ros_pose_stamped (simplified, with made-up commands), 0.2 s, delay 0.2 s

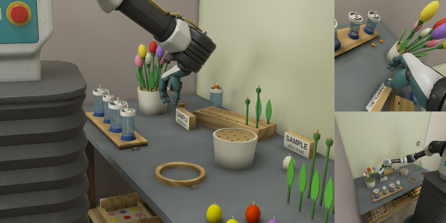R 434 -514 82, 0 1 -100, 92 39 0, 31, tips 15 24 125, 24 70 125, 6 70 125, -10 40 66, -21 40 60. Base. Camera -1110 -49 523, 92 -27 -29, -28 -96 1
pose: {position: {x: 0.4339, y: -0.5138, z: 0.0818}, orientation: {x: -0.554, y: -0.832, z: -0.002, w: 0.004}}
gripper: {position: 0.0308}
thumb: {thumb_x: 0.0149, thumb_y: 0.0240, thumb_z: 0.1246}
index: {index_x: 0.0238, index_y: 0.0699, index_z: 0.1254}
middle: {middle_x: 0.0063, middle_y: 0.0696, middle_z: 0.1251}
ring: {ring_x: -0.0097, ring_y: 0.0403, ring_z: 0.0663}
little: {little_x: -0.0214, little_y: 0.0396, little_z: 0.0597}
base: {forward: 0.0000, left: 0.0000, turn_left: 0.000}

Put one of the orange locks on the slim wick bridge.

pose: {position: {x: 0.4345, y: -0.5146, z: 0.0809}, orientation: {x: -0.554, y: -0.832, z: -0.003, w: 0.004}}
gripper: {position: 0.0305}
thumb: {thumb_x: 0.0150, thumb_y: 0.0241, thumb_z: 0.1246}
index: {index_x: 0.0237, index_y: 0.0695, index_z: 0.1247}
middle: {middle_x: 0.0063, middle_y: 0.0694, middle_z: 0.1244}
ring: {ring_x: -0.0105, ring_y: 0.0403, ring_z: 0.0659}
little: {little_x: -0.0212, little_y: 0.0396, little_z: 0.0597}
base: {forward: 0.0575, left: -0.0153, turn_left: -0.090}
